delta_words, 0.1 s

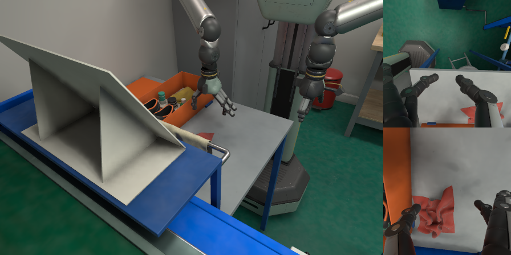R 41 582 869, -1 100 0, 93 1 -37, 108, tips 0 -63 145, 23 98 133, 0 63 147, -23 101 130. L 375 546 757, -1 100 0, -62 -1 -79, 33, tips 0 26 145, 23 -102 129, 0 -25 147, -23 -103 129. Base. Camera 711, -3 61 79, 100 5 0

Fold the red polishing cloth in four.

R left 1 down 5 near 3 open 1t500497500i500505496m500499500r500501499 L right 0 tipaway 0 open 1t500500500i500501500m500500500r500500500 B500500500
